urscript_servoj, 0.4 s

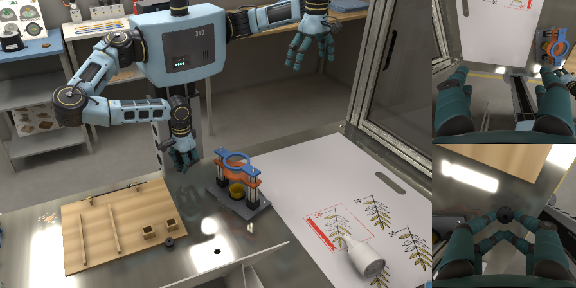R joints 70 53 -98 131 -115 80 68, 322 -146 59, 1 0 -100, -98 -22 -1, 21, tips 19 -17 130, 19 20 131, -19 6 126, -19 -6 126. L joints 110 42 -79 85 -76 115 -42, 481 215 406, 0 0 -100, 0 -100 0, 112, tips 19 66 131, 19 -66 131, -19 -66 131, -19 66 131. Torso joints 722. Base. Camera 1202 -488 794, -73 38 -57, 49 87 -4
servoj([1.2230, 0.9181, -1.7080, 2.2824, -2.0136, 1.4000, 1.1950]) # right
rq_move(207) # right
set_thumb([0.019, -0.017, 0.130]) # right
set_index([0.019, 0.020, 0.131]) # right
set_middle([-0.019, 0.006, 0.126]) # right
set_ring([-0.019, -0.006, 0.126]) # right
servoj([1.9264, 0.7346, -1.3798, 1.4920, -1.3192, 2.0108, -0.7310]) # left
rq_move(0) # left
set_thumb([0.019, 0.066, 0.131]) # left
set_index([0.019, -0.066, 0.131]) # left
set_middle([-0.019, -0.066, 0.131]) # left
set_ring([-0.019, 0.066, 0.131]) # left
set_torso([0.722])
set_base([0.000, 0.000, 0.0000])

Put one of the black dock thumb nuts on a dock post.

servoj([1.4685, 0.8612, -1.5700, 2.2539, -1.6745, 1.5539, 0.5717]) # right
rq_move(241) # right
set_thumb([0.019, -0.002, 0.124]) # right
set_index([0.019, -0.005, 0.120]) # right
set_middle([-0.019, -0.003, 0.122]) # right
set_ring([-0.019, 0.003, 0.122]) # right
servoj([1.9264, 0.7338, -1.3801, 1.4900, -1.3197, 2.0109, -0.7322]) # left
set_base([0.000, 0.000, -0.0002])
